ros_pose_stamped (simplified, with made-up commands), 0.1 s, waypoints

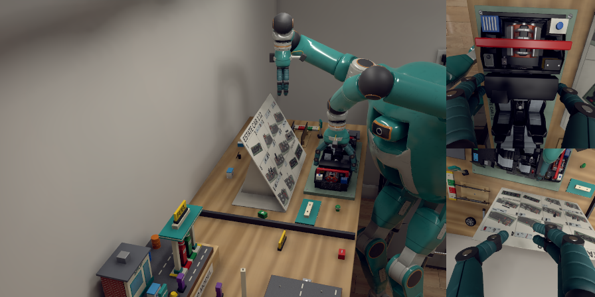R 387 -292 1130, 0 -1 -100, 51 86 -1, 40, tips 0 -29 145, 12 28 147, -12 28 147. L 274 -111 867, -1 1 -100, 70 -71 -1, 116, tips 0 68 145, 12 -66 146, -12 -65 146. Base. Camera 1229 1018 1688, -37 -81 -46, -90 44 -6
right_pose: {position: {x: 0.3865, y: -0.2922, z: 1.1301}, orientation: {x: 0.263, y: 0.965, z: -0.005, w: 0.001}}
right_gripper: {position: 0.0398}
right_thumb: {thumb_x: 0.0000, thumb_y: -0.0288, thumb_z: 0.1453}
right_index: {index_x: 0.0115, index_y: 0.0280, index_z: 0.1468}
right_middle: {middle_x: -0.0115, middle_y: 0.0281, middle_z: 0.1469}
left_pose: {position: {x: 0.2735, y: -0.1113, z: 0.8674}, orientation: {x: -0.925, y: -0.379, z: 0.001, w: 0.005}}
left_gripper: {position: 0.1164}
left_thumb: {thumb_x: 0.0000, thumb_y: 0.0678, thumb_z: 0.1450}
left_index: {index_x: 0.0115, index_y: -0.0660, index_z: 0.1463}
left_middle: {middle_x: -0.0115, middle_y: -0.0654, middle_z: 0.1463}
base: {forward: 0.0000, left: 0.0000, turn_left: 0.000}

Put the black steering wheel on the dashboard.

right_pose: {position: {x: 0.3865, y: -0.2923, z: 1.1291}, orientation: {x: 0.263, y: 0.965, z: -0.005, w: 0.001}}
right_gripper: {position: 0.0395}
right_thumb: {thumb_x: 0.0000, thumb_y: -0.0284, thumb_z: 0.1452}
right_index: {index_x: 0.0115, index_y: 0.0281, index_z: 0.1468}
right_middle: {middle_x: -0.0115, middle_y: 0.0282, middle_z: 0.1469}
left_pose: {position: {x: 0.2732, y: -0.1115, z: 0.8671}, orientation: {x: -0.926, y: -0.379, z: -0.003, w: 0.002}}
left_gripper: {position: 0.1202}
left_thumb: {thumb_x: 0.0000, thumb_y: 0.0690, thumb_z: 0.1450}
left_index: {index_x: 0.0115, index_y: -0.0689, index_z: 0.1464}
left_middle: {middle_x: -0.0115, middle_y: -0.0692, middle_z: 0.1463}
base: {forward: -0.0005, left: -0.0002, turn_left: 0.000}
